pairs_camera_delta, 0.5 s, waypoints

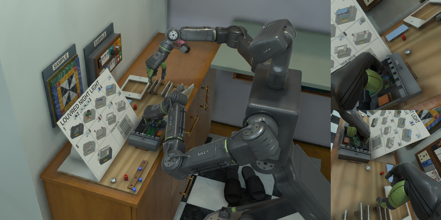R -41 -143 1902, -1 80 60, -77 37 -52, 36, tips 15 11 124, 15 82 126, 6 43 74, -10 40 66, -22 39 59. L -53 60 1789, -5 71 70, 94 28 -21, 2, tips 15 -34 124, 16 -57 126, 7 -45 66, -10 -42 58, -21 -41 53. Base. Camera 1181, 2 -80 -61

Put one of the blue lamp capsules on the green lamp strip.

R: position x=+0 y=+0 z=+0 grip=+1 thumb thumb_x=+0 thumb_y=+0 thumb_z=+0 index index_x=+0 index_y=+0 index_z=+0 middle middle_x=+0 middle_y=+0 middle_z=+0 ring ring_x=+0 ring_y=+0 ring_z=-1 little little_x=+0 little_y=+0 little_z=+0 | L: position x=+0 y=+4 z=+2 rotation rx=+0.0 ry=-0.1 rz=+0.0 grip=-2 thumb thumb_x=+0 thumb_y=-2 thumb_z=+0 index index_x=+0 index_y=+2 index_z=+0 middle middle_x=+0 middle_y=+0 middle_z=-1 ring ring_x=+0 ring_y=+0 ring_z=+0 little little_x=+0 little_y=+0 little_z=+0 | base forward=+0 left=+0 turn_left=+0.0
